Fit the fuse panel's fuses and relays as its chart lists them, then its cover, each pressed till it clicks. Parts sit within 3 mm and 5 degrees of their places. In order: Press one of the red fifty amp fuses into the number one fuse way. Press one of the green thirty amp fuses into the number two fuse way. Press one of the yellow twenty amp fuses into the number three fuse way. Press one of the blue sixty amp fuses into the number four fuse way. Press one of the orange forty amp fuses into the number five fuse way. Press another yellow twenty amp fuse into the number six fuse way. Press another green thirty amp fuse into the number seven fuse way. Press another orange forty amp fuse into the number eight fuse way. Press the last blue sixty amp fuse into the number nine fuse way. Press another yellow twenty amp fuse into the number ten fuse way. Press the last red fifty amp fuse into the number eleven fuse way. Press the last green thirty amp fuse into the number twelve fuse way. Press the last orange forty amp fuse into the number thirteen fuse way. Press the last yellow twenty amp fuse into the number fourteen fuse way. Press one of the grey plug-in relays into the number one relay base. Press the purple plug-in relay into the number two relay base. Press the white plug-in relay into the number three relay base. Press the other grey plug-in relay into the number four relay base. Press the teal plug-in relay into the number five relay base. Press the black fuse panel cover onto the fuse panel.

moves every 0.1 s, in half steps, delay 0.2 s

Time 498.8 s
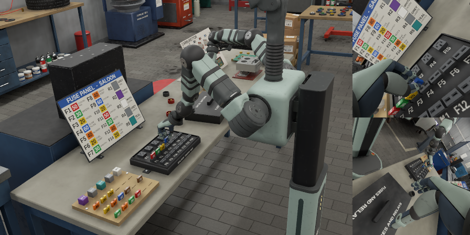C527 R537683736500600500460500408081t513490603i518589604m503590605r489590602e586627699 L476715628495600503589505455002t512470604i519455605m504455605r491464546e510608583

hold
hold
L500502500498504500500
L500504500498506500500
L502508500498504500500t502483493i499510496
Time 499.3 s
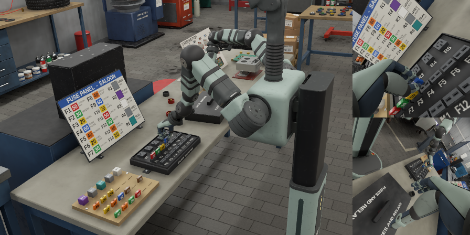C527 R537683736500600500461500408081t513490603i518589604m503590605r489590602e586627699 L476715628495600503589505455002t512470604i519455605m504455605r491464546e510608582

L502510498
L502512498
L500514498
hold
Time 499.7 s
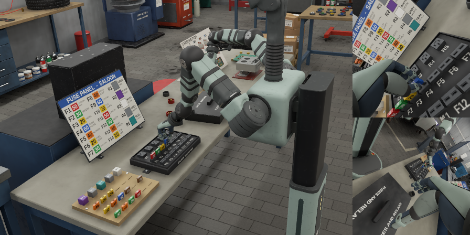C527 R537683736500600500461500408081t513490603i518589604m503590605r489590602e586627699 L476717629495600501588505452002t512470604i520455605m504455605r491464546e510610583

hold
hold
L502512496t503470485i495516492m500514491r500501501
L502520496t507458471i493524487m499521485
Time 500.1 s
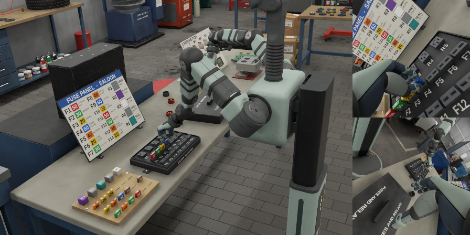C527 R537683736500600500460500408081t513490603i518589604m503590605r489590602e586627699 L476719629495600501588505452002t512470604i521455605m504455605r491464546e509611584

L502522494t508455465i492527484m498523483r500500501
L502524494t509455465m498522484
hold
Li493526484m498523484
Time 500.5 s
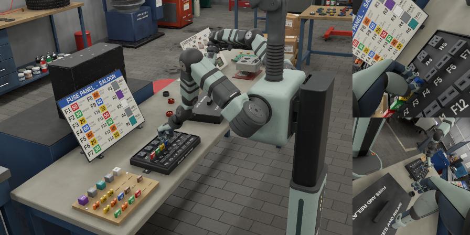C527 R538683736500600500460500408081t513490603i518589604m503590605r489590602e586627699 L476720629495600502588505452001t512469604i520456606m505455604r491464547e508612585

L502518496
hold
L502516496t506463477i494520489m499518489
L502508496t502486495i498507497m500507497
L502498496t500501500i499500500m501500500
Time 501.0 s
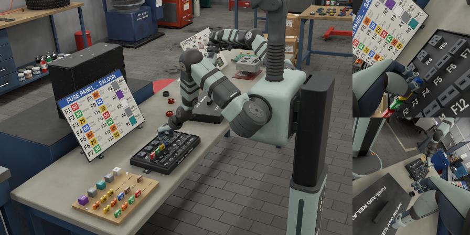C527 R538683736500600500461500408081t513490603i518589604m503590605r489590602e585627699 L476721629494600502588506452000t512469604i520456606m505455605r491464547e508613585

L502496496i499499500m500500499
L504492496m499499500
L504474494t500499499i500499499
L499456488t500501499i500497499m500497499e502472474
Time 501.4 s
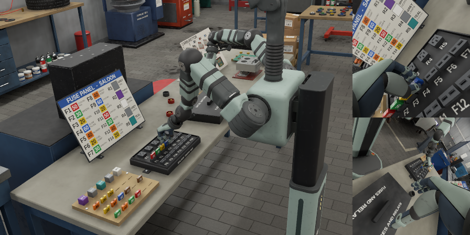C527 R537684736500600500461500408081t513490603i518589604m503590605r489590602e586627699 L476720629495600501588505452005t512472604i520454606m505454605r491464547e509612584

L484452461t500505500i500492499m500494499r500501502
L468464432t500507501i500490500m500492500r500502505
L457482412t500504501i500493500r500502506
L452496405500500498500
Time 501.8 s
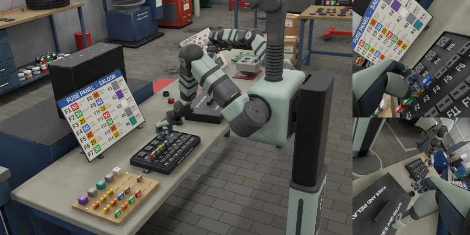C527 R538683736500600500460500408081t513490603i518589604m503590605r489590602e586627699 L473712623495600501588505452012t512474604i520449605m505449604r491464548e509606578

L452502405r500500503
L454502405500502498500r500500502
L454500403
L454502403500500498500
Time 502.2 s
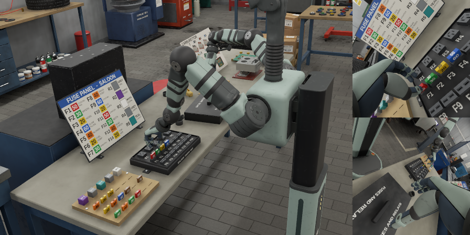C527 R537683736500600500461500408081t513490603i518589604m503590605r489590602e586627699 L463711603496600501588504452020t512477604i520444605m505445605r491466554e502603561

L454502403
L452502405
L452502405
L452502403498502498500
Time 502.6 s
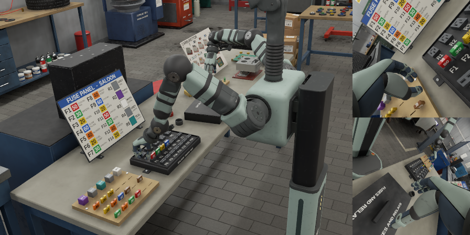C527 R537683736500600500461500408081t513490603i518589604m503590605r489590602e586627699 L453712583497600501588503452020t512477604i520444605m505445605r491466555e497604541

L454500405
L454500405
L454502405e502524440
L454502405500500498500
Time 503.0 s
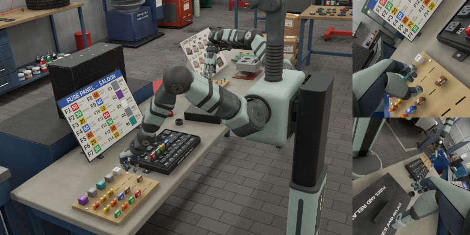C527 R537683736500600500461500408081t513490603i518589604m503590605r489590602e586627699 L443712562498600500587502451020t512477604i520444605m505445605r491466555e497607524

L454502405
L456508408
L470536436
L484564463
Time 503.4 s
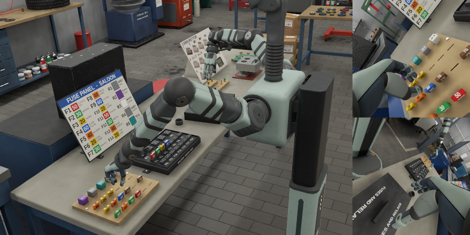C527 R537683736500600500461500408081t513490603i518589604m503590605r489590602e586627699 L432713541500600500587501451020t512477604i520444605m505445605r491466555e498612512

L493564484
L500548496500500500500
L502524500
hold
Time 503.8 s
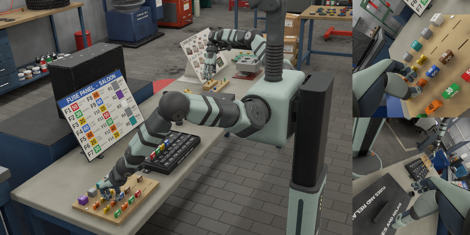C527 R537683736500600500460500408081t513490603i518589604m503590605r489590602e586627699 L428725534500600500587500451020t512477604i520444605m505445605r491466555e493622509

hold
hold
hold
L502500500
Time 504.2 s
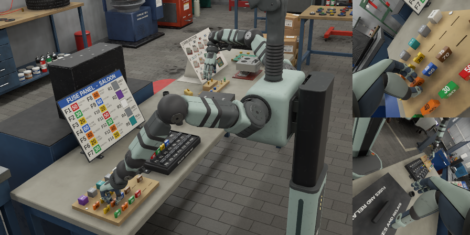C527 R537683736500600500460500408081t513490603i518589604m503590605r489590602e586627699 L429727534500600500587500451020t512477604i520444605m505445605r491466555e492624509

Lt500496500i500502500m501503500
L502500500t500495500i500504500m501505500
Lt500495500
L502498500t500495500i500504500m500505500
Lt500496500i500504500m500505500
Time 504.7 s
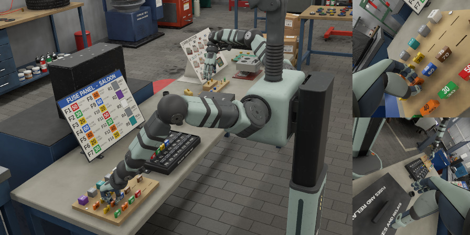C527 R537683736500600500461500408081t513490603i518589604m503590605r489590602e586627699 L429727534500600500587500451013t513473605i520446605m506448605r491466555e492624509

Lt500496500i500504500m500505500
Li500504500m500505500
L502496500t500500499i500504500m500500499
L502484500t500500499i500505500
